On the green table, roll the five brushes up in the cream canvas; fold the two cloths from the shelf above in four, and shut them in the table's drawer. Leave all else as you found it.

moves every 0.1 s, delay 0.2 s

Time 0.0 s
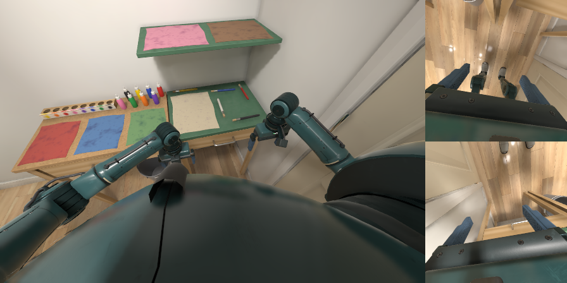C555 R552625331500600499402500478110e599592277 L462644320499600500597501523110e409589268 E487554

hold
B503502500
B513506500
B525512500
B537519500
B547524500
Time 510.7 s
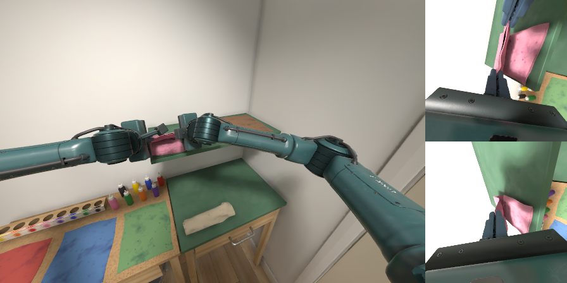C531 R468563368448540576515592463002e570554318 L443563360491539592516591463002e384536271 E488530

R503513492503500501500 L504513493503500501500
R503513493503500502500 L503512493503500501500
R503512494503500502500 L502511493503500501500e500505500
R502509495503500501500 L502509495503500501500
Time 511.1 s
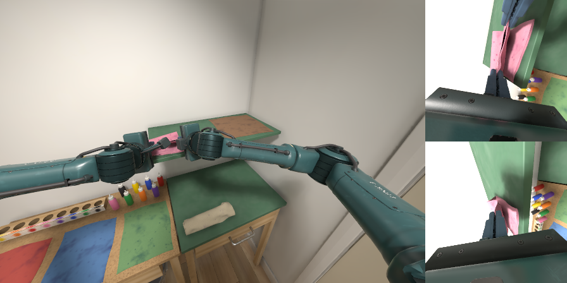C531 R469568365447535577513593467002e573559317 L445568357490534593514593467002e384540271 E488530

R501505497e503502499 L502506497502500501500
R501502498
hold
hold
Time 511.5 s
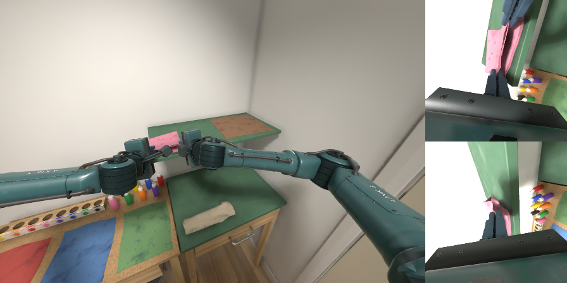C531 R470570363447532578512594470002e574561316 L446571355490532594513594470002e384541272 E488530

hold
R499499500501500500510 L500499500500500500510
R499498500501499500511 L500498500
R500498500 L500497500
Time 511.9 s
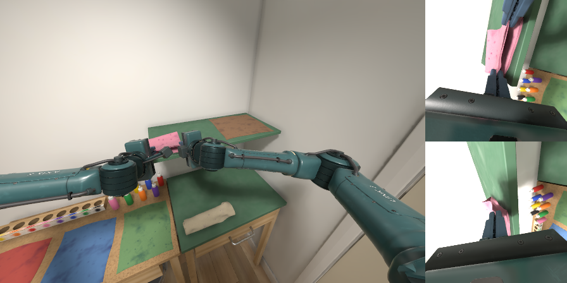C531 R470570363447532578513595470007e574561316 L446571355490532594513594470009e384541272 E488530

R501497501500500501504 L499497500500499501505
R500497500 L499497500
R499498500 L500498500500500500500
hold
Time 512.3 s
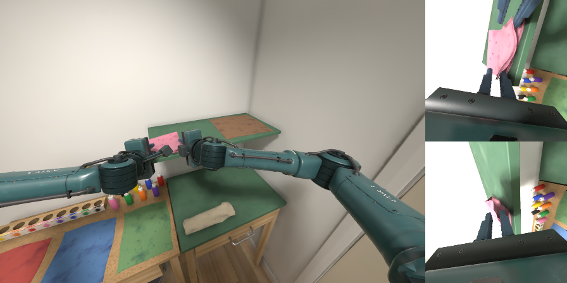C531 R470569364446531578512595470017e574561316 L445570355489532594512595470017e384540272 E488530

hold
hold
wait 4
R502500498 L501500497
R503499495 L502500494
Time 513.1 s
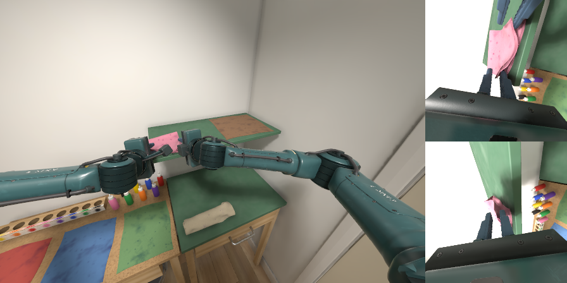C531 R469569363446531578512595470017e574560316 L446569355489532594512594470017e384540272 E488530

R505498491 L503499490
R506498489500499500503 L504498487
R507498487 L504497486
R508498488499500500500 L504497486
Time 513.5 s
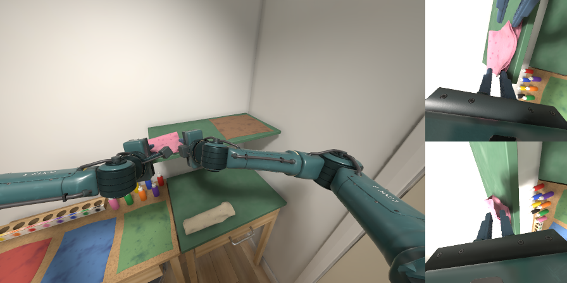C531 R471568361446531578512595470017e575560316 L446569352489532594512594470017e384540271 E488530

R506496490498500499500 L503496488499500500500
R504494493497500498495 L502493492498500499497
R500488500495500497500 L500488499495500498500
R498483506492500497495 L498484505491500497494
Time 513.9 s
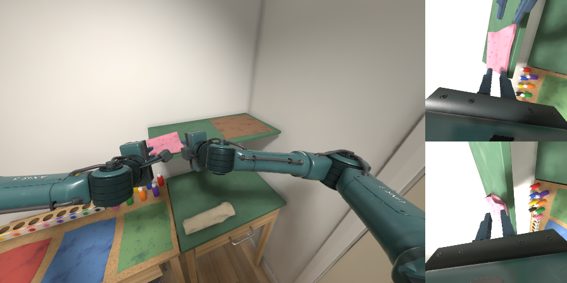C531 R474567356446533577513594469020e578560315 L448567347489533594513594469017e384540271 E488530

R495481510489500496500 L497482510489500496500
R494483511488500496500 L497484512489500495500
R492490513488500496500 L496490514489500495500
R492497516489500496500 L495496516488500495500e503490501
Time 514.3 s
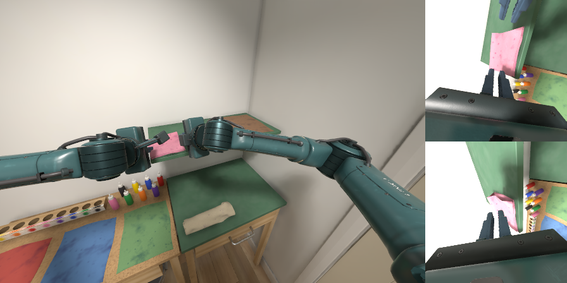C531 R472560359448545572518589457011e576553317 L447561349491545589517589457011e383535270 E488530

R492502518489499495500 L494501518488500495500e505492503
R492504518489499496497 L494503518489500496496e506495505
R491504518488499496500 L494504518489500496500
R491504517488500496500 L494504518489500496500
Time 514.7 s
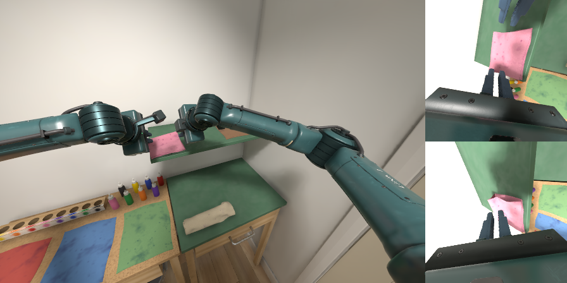C531 R469559366451562562524577441006e567546319 L445559357495561579524577441007e386530271 E488530

R491504517489500496500 L494505519489500495500
R492504518489499496494 L494505519489500495495
R492504518489499496500 L494504518489500496500
R492504516489500497500 L494504517489500496500
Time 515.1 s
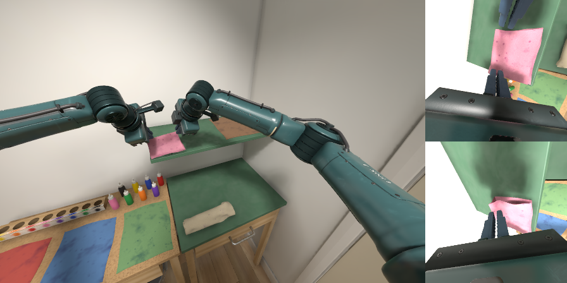C531 R465561373454573551528566431001e560543320 L442561364499572569528567431000e388530274 E488530

R494502512492500497500 L495503513491500497500
R496501509495500498500 L497502509494500498500
R498501504497500499500
L500500501
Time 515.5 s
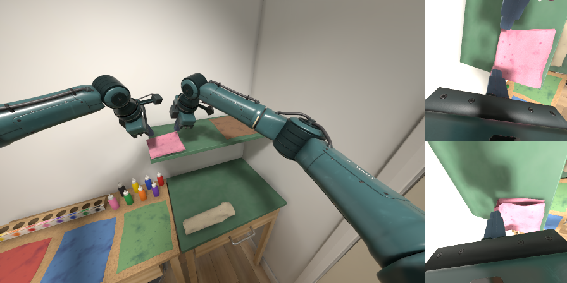C531 R462562379458582539532554422000e547540320 L440563371503582557531554422000e395530279 E488530

R500500500
hold
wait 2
R500500501 L499501503
R499501503 L497503507
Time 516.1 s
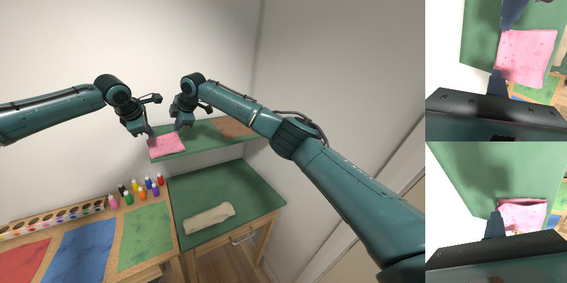C531 R462563380458582538532553421000e546540320 L440563371503582557532553421000e395530280 E488530

R497502505 L496505511
R497502506 L496506512
R497504505 L496507511500500499500
R498505504501501500500 L497507508
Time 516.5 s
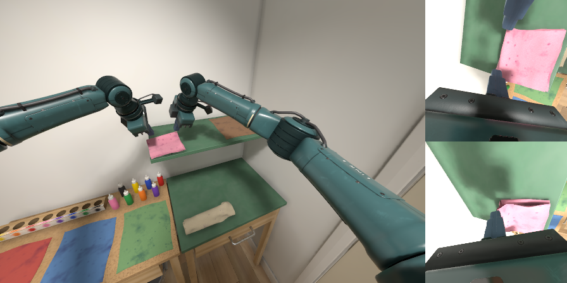C531 R461563381458582538532553421000e544540320 L438564375503582557532553421000e397531281 E488530

R499508503 L499507505
R500509502 L500507502
R500510502 L500508501e500499500
R499510502 L500508500e500500501
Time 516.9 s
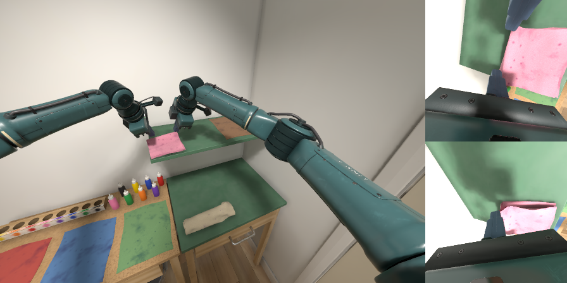C531 R461566383458582539531553421000e543541320 L438567377504582557532553421000e398533282 E488530

R499510501 L500507500e500501501
R499509501 L500508500
R500508501 L500506500
R500505501 L500504500
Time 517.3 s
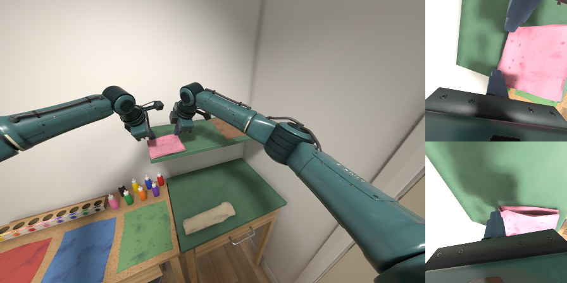C531 R460570383458582539531553422000e543543320 L438571377503582557532553421000e397534282 E488530

R500503500 L500502500
hold
R500500500
hold
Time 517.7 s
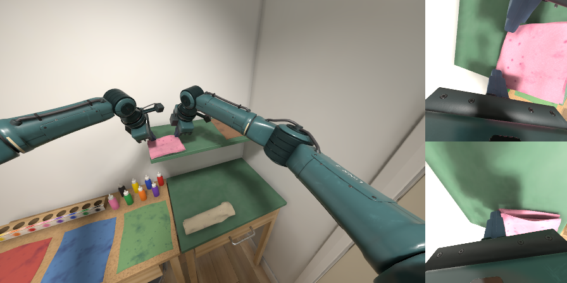C531 R460572384458582539531553422000e543544320 L438572377504582557532553422000e397534282 E488530

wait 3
R499501501 L500501501
R499502501
R499503501
R499503501 L500501501
R499503501
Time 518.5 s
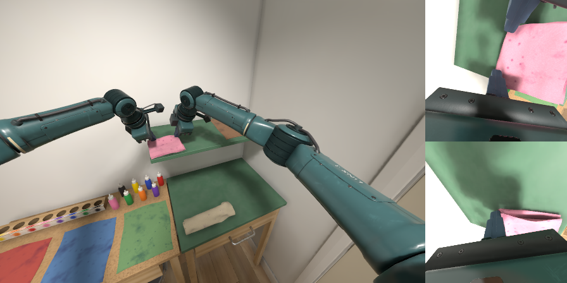C531 R460572384458582539531553422000e543544320 L438572378504582557532553421000e397534282 E488530

R499503501 L500501501
L500501501
R499502501
L500501501
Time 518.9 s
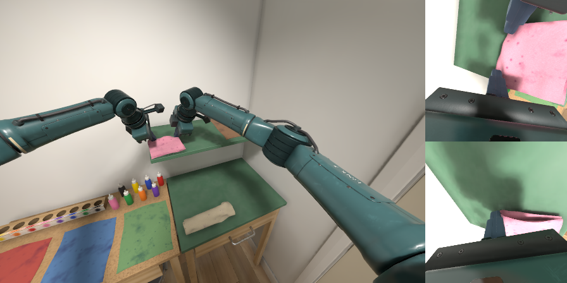C531 R460573384458582539531554422000e542545320 L438573378504582557532553421000e398534283 E488530

R500502499 L500502499
R502502497 L502502497
R503503495 L503502495
R504504493 L505502493
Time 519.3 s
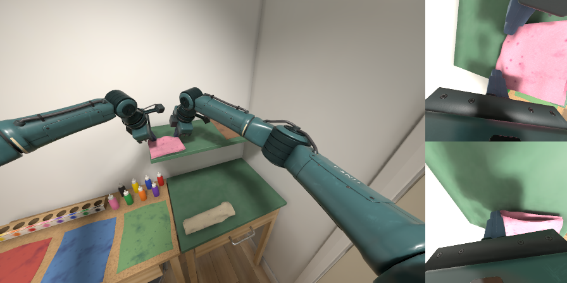C531 R460573384458582539531554422000e543545320 L438573378504582557532553422000e397535282 E488530

R504505492 L505503493
R505505492 L505504493
R504505493 L505505493499499500500
R503505494 L504505494
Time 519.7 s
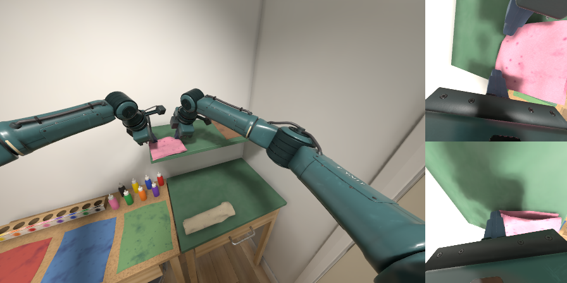C530 R461574382458582539531554422000e546546320 L440573375504582557532553422000e396535282 E488530

R502506496 L503506496
R500507499
hold
hold
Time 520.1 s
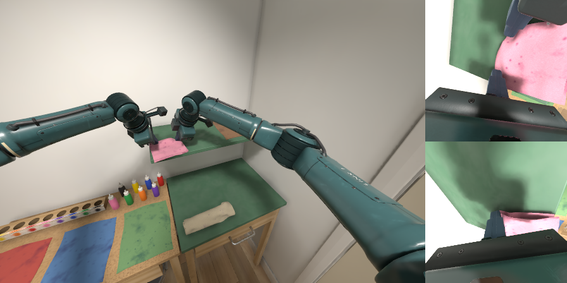C530 R462574379458581540531554422000e548547321 L441574373503582558533554422000e396535282 E488530

R500506500
R501506498 L500506499
R502506496 L501505498
R503506494 L501505497
R503507493 L501505497
